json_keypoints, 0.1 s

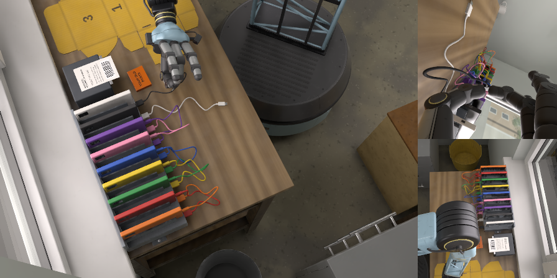R 564 -200 846, 84 52 -17, -4 38 92, 4, tips 0 -16 157, 30 94 176, 0 12 160, -30 94 176. Camera 1074 107 2052, -31 -13 -94, -38 92 0
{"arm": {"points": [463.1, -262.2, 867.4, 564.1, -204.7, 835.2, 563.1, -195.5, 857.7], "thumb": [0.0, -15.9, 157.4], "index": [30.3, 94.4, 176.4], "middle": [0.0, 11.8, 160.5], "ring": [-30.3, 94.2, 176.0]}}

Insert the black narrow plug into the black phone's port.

{"arm": {"points": [470.9, -256.2, 851.3, 582.7, -216.6, 830.3, 583.4, -213.2, 850.0], "thumb": [0.0, -0.9, 147.4], "index": [30.3, 94.1, 176.6], "middle": [0.0, -12.1, 144.4], "ring": [-30.3, 94.3, 176.0]}}
